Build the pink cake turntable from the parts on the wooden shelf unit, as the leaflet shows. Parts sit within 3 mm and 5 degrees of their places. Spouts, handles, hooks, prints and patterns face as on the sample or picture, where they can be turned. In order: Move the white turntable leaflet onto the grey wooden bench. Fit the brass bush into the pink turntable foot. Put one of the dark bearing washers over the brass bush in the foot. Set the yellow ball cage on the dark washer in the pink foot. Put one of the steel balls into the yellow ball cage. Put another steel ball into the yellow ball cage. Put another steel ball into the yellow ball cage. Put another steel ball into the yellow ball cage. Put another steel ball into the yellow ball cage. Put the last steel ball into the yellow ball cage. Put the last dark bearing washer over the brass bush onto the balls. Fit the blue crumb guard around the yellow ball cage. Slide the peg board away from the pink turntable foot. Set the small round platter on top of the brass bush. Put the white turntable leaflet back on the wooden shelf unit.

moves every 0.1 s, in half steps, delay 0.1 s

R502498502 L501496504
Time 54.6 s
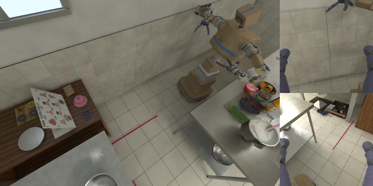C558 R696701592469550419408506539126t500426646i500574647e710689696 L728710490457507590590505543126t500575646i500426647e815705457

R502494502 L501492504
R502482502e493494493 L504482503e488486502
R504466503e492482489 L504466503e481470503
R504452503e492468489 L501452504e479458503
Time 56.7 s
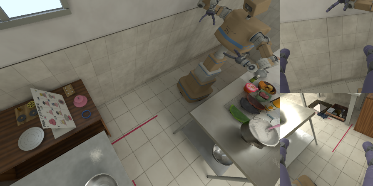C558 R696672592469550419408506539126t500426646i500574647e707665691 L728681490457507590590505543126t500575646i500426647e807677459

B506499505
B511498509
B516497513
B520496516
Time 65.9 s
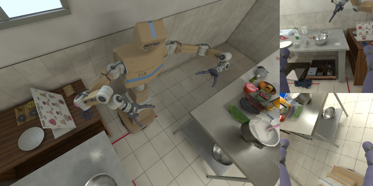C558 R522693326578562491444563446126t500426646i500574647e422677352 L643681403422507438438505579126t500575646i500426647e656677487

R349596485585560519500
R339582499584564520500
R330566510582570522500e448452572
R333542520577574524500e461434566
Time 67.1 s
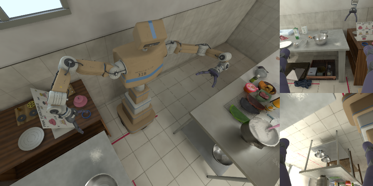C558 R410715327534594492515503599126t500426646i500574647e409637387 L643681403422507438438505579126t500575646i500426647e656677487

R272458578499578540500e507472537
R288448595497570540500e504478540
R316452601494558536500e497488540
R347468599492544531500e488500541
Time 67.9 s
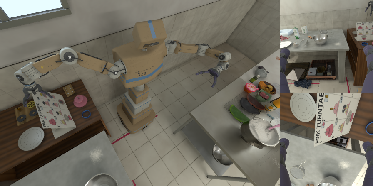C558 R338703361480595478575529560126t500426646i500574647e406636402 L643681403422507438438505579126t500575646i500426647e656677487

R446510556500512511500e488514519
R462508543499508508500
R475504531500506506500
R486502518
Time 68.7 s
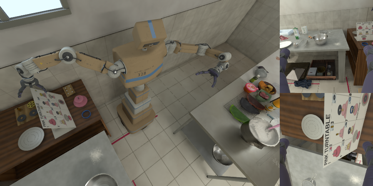C558 R326705373471593480577536553126t500426646i500574647e404639405 L643681403422507438438505579126t500575646i500426647e656677487

hold
R500496506
hold
hold
hold
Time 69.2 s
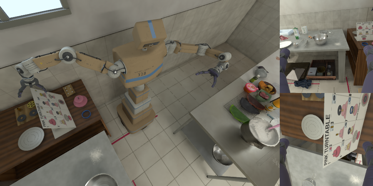C558 R326704373471593480577536553126t500426646i500574647e404638405 L643681403422507438438505579126t500575646i500426647e656677487

E496501
E479504
E450508
E416514
E386519
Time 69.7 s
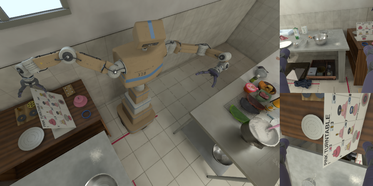C558 R326704373471593480577536553126t500426646i500574647e404638405 L643681403422507438438505579126t500575646i500426647e656677487

E363523
E349526
E346526
E353525
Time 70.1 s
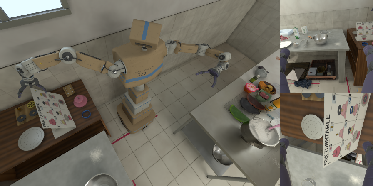C558 R326704373471593480577536553126t500426646i500574647e404638405 L643681403422507438438505579126t500575646i500426647e656677487

E373522
E401517
E436511
hold
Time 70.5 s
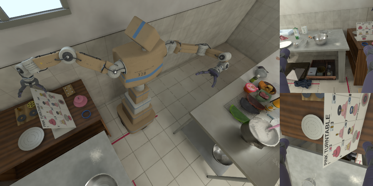C558 R326704373471593480577536553126t500426646i500574647e404638405 L643681403422507438438505579126t500575646i500426647e656677487

hold
hold
hold
hold
hold
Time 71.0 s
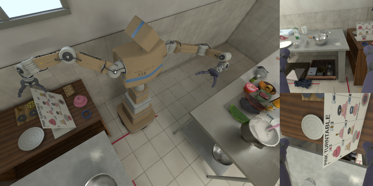C558 R326704373471593480577536553126t500426646i500574647e404638405 L643681403422507438438505579126t500575646i500426647e656677487

R496514499499500502500t500502500i500498500
R491532493t500512500i500488500
R486548489498500503500
R483554486t500510499i500489499
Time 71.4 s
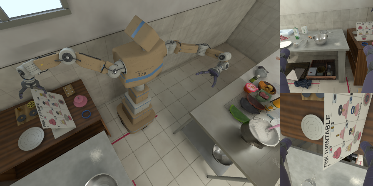C558 R324710371469593479576537553112t500435646i500564647e402642405 L643681403422507438438505579126t500575646i500426647e656677487

R481558485498498503500t500507499i500490499
R481558485496500505500t500506500i500489500
R484558485496500505500t500505500i500488500
R484556488498500503500t500506500i500487500
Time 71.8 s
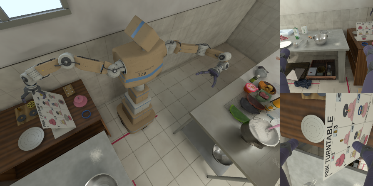C558 R321723367467592477575540552091t500444646i500551647e399650403 L643681403422507438438505579126t500575646i500426647e656677487

R484558488499498504500t500507500i500488500
R484558488499500504500t500508500i500488500
R489558494498500503500t500508500i500488500
R494556498t500508500i500488500
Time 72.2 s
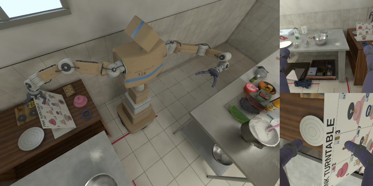C558 R317736365466591476574542552067t500453646i500537647e396660401 L643681403422507438438505579126t500575646i500426647e656677487

R499550502t500508500i500495500
R499536502t500509500i500496500
R500520503t500512500
Rt500503500i500494499
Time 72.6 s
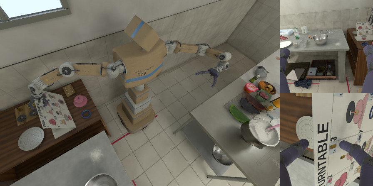C558 R317745364466591475574542552049t500464646i500530647e395666400 L643681403422507438438505579126t500575646i500426647e656677487

Rt500512498i500478494
Rt500504499i500495499
Rt500515497i500485496
R500498503t500499501i500512503
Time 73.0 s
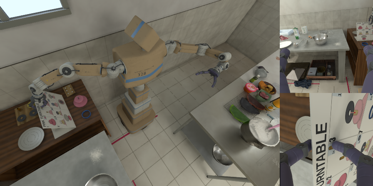C558 R317745364466591475574542552027t500474645i500518644e395666400 L643681403422507438438505579126t500575646i500426647e656677487

Rt500502502i500501503
Rt500500501i500499501
Rt500510497i500483495
Rt500515495i500477491
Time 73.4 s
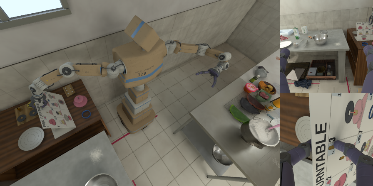C558 R317745364466591476574542552026t500476645i500518646e395666400 L643681403422507438438505579126t500575646i500426647e656677487

Ri500481492
Rt500514495i500481492
Rt500515495i500481493
Rt500516495i500480493
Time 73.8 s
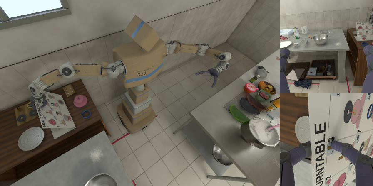C558 R317744364466591476574541552021t500477645i500515644e395666399 L643681403422507438438505579126t500575646i500426647e656677487

Ri500479492
Rt500517494i500478491
hold
R502500504
R508498509499500502500
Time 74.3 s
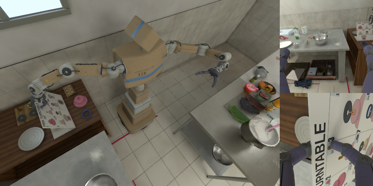C558 R317744364466591476575541552021t500478645i500515645e395666399 L643681403422507438438505579126t500575646i500426647e656677487

R516494515500500500500
R524490521501500498500
R533488526502500497500
R538486530502500494500
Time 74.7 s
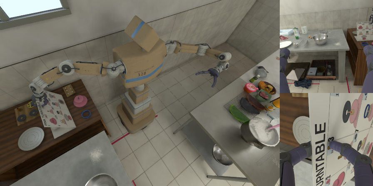C558 R321742368468592478575539553016t500480644i500512644e396659404 L643681403422507438438505579126t500575646i500426647e656677487

R542484530502500494500
R545484533503500492500
R544488532506500492500t500514495i500481491
R539492528506498492500
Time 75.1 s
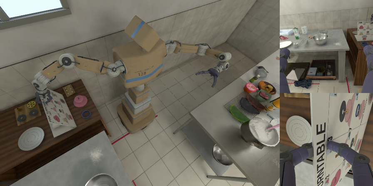C558 R330739374473594481577533554005t500485642i500507643e398651411 L643681403422507438438505579126t500575646i500426647e656677487

R532492525503498492500
R524494518502500494500t500512496i500484493
R516496512
R508498506501500498500
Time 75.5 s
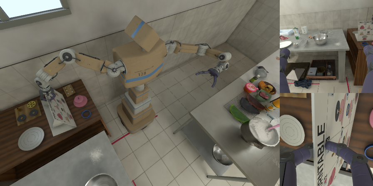C558 R336738378477596484579528555001t500487643i500504642e400647414 L643681403422507438438505579126t500575646i500426647e656677487

Rt500514495i500484492
hold
hold
R503490500t500514494i500483492
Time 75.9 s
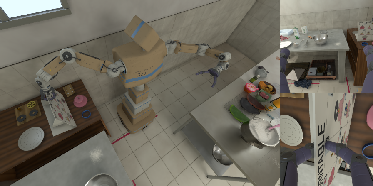C558 R337737378478596485579527555000t500488644i500504643e400647413 L643681403422507438438505579126t500575646i500426647e656677487

R504478495
R507462491t500514493i500480490
R514456483
R526462467
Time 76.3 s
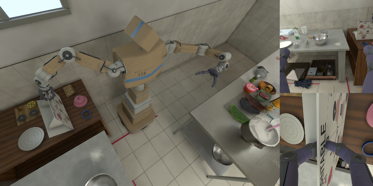C558 R339732376478596485579527556000t500489644i500504644e401643413 L643681403422507438438505579126t500575646i500426647e656677487

R537474450t500515493i500480489
R546486434
R552492424
R556496419
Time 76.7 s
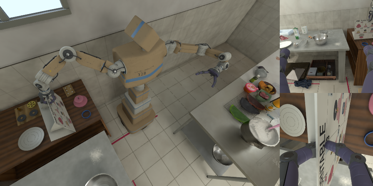C558 R348729362478596485579527555000t500489644i500504644e403639407 L643681403422507438438505579126t500575646i500426647e656677487

R557496417
R560496417
R560494417
R560494417
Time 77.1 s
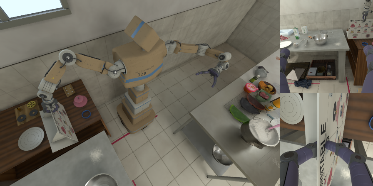C558 R360729344477596485579527556000t500489644i500504644e405639397 L643681403422507438438505579126t500575646i500426647e656677487

R558496419
R558496416
R558494416
R556494419
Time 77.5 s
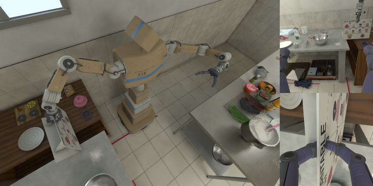C558 R372729326478596485579527555000t500489644i500504644e408640384 L643681403422507438438505579126t500575646i500426647e656677487

R556494422
R551494428
R545494439t500516492
R538494448
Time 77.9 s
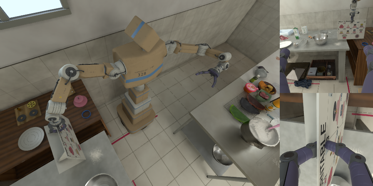C558 R382729310478596486579527555000t500489644i500504644e414644371 L643681403422507438438505579126t500575646i500426647e656677487

R530494458
R525494468
R518494476
R510494490
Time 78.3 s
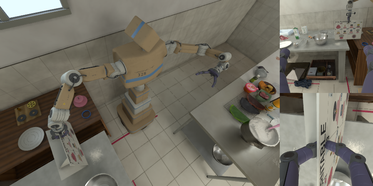C558 R388729302478596485579527555000t500489644i500504644e418645365 L643681403422507438438505579126t500575646i500426647e656677487

hold
hold
hold
hold
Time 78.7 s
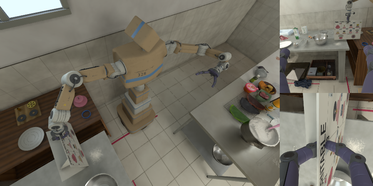C558 R388729302478596485579527556000t500489644i500504644e418645364 L643681403422507438438505579126t500575646i500426647e656677487

hold
R502492504
hold
hold
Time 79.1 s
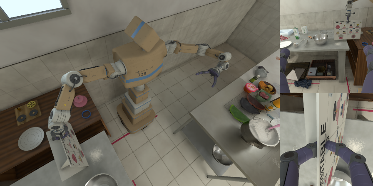C558 R388729302478596485579527556000t500489644i500504644e418645364 L643681403422507438438505579126t500575646i500426647e656677487

hold
R510500510499498502500
R518504516
R522506520498498499500
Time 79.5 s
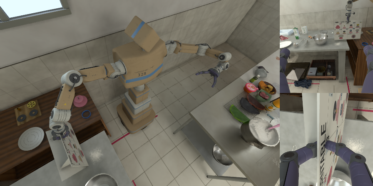C558 R390730303477596485578527556000t500490644i500504644e417645366 L643681403422507438438505579126t500575646i500426647e656677487

R521504519498496499500
R515500514
R505496506
hold
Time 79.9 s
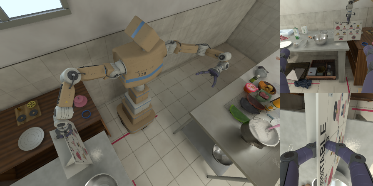C558 R393731305478596484577527557000t500489644i500504644e415644368 L643681403422507438438505579126t500575646i500426647e656677487

hold
hold
R501498506502502501500
R501504506
